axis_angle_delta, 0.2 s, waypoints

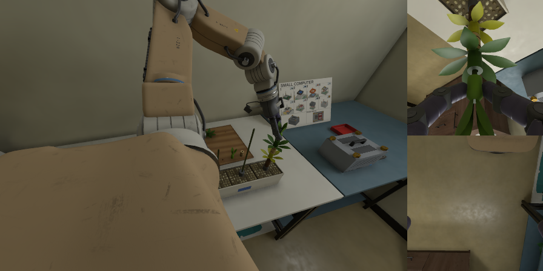R 366 -181 307, 0 0 -100, 0 100 0, 126, tips 0 -74 146, 0 74 147. L 392 411 279, 39 -31 -87, 62 79 0, 10, tips 0 13 146, 0 -13 146. Base. Head 77 40. Camera 39 84 615, 17 74 -65, 97 -23 0

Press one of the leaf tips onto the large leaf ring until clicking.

right position: 0.0 0.0 0.0; rotation: 0.53 -0.81 0.25 0.1; thumb: 0.0 0.0 0.0; index: 0.0 0.0 0.0
left position: 0.0 0.0 -1.5; rotation: 0.23 0.63 0.74 0.1; gripper: 0.0; thumb: 0.0 -1.5 -0.7; index: 0.0 2.2 -1.0
base: 0.0 0.0 0.0
head: -0.1 0.0
